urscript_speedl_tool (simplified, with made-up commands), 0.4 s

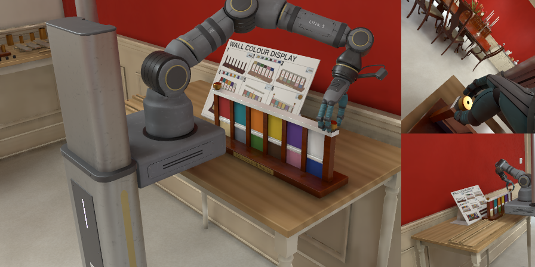R 312 493 1122, 0 100 0, -77 0 -64, 36, tips 13 16 104, 20 64 105, 6 65 105. Base. Camera 1461, -2 41 91, 100 5 0

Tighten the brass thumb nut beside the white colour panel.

speedl(in_tool([-0.002, 0.000, -0.002, 0.01, -0.02, -2.13]), a=5)
rq_move(140)
set_thumb([0.000, 0.000, 0.000])
set_index([0.000, 0.000, 0.000])
set_middle([0.000, 0.000, 0.000])
set_base([0.000, 0.000, 0.000])
